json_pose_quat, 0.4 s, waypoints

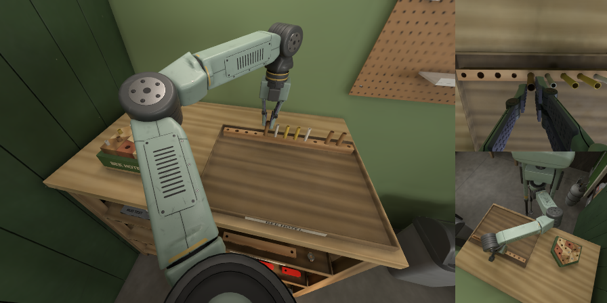R 749 -125 100, -1 -1 -100, -19 -98 1, 13. Base. Head 2 45. Camera 238 3 450, 71 2 -70, 3 -100 0
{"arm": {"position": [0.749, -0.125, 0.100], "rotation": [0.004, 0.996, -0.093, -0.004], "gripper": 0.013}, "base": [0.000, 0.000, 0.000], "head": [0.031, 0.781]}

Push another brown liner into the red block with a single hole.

{"arm": {"position": [0.741, -0.100, 0.170], "rotation": [0.004, 0.996, -0.094, -0.004], "gripper": 0.010}}
